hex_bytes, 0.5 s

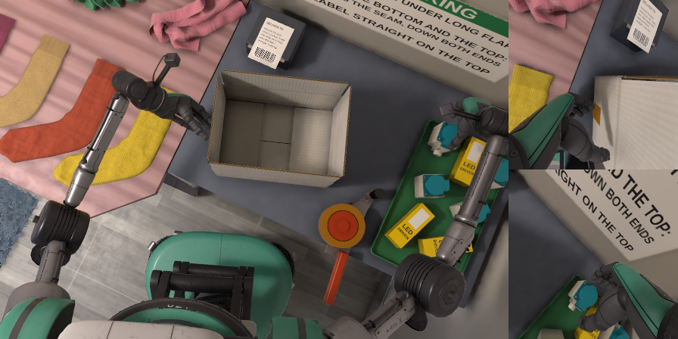R 462 1082 224, -8 95 -32, 28 33 90, 73, tips 15 3 124, 21 91 126, 4 91 125, -13 92 121, -27 93 108. L -125 1106 233, 68 38 -63, -1 -85 -53, 80, tips 15 1 125, 21 -94 125, 4 -94 125, -13 -95 122, -27 -96 107. Base. Camera 1199, -1 99 12, 100 1 0

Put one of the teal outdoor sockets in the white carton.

7DF8148207E97DA80D3D38008008008008008008008008008008008008008008008008008008008008002A6800800800800800800800800800800800800800800800800800800
